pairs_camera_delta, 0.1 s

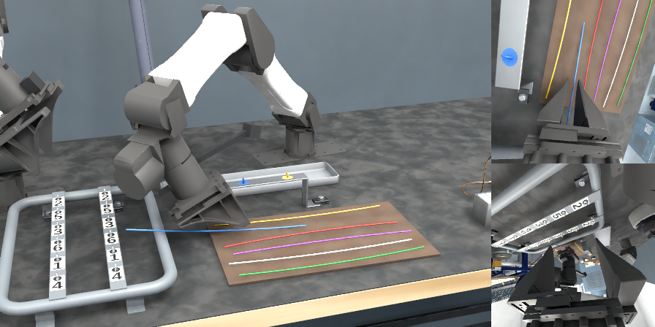R -336 -8 1039, 59 71 39, -3 -46 89, 75. L -5 89 1044, 46 80 38, 27 29 -92, 17. Camera 1377, -2 -92 -39

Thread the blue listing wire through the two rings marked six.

R: position x=+0 y=+0 z=+0 rotation rx=+0.1 ry=+0.1 rz=+0.0 | L: position x=-2 y=+2 z=+0 rotation rx=-0.5 ry=+0.4 rz=-1.1 grip=+11
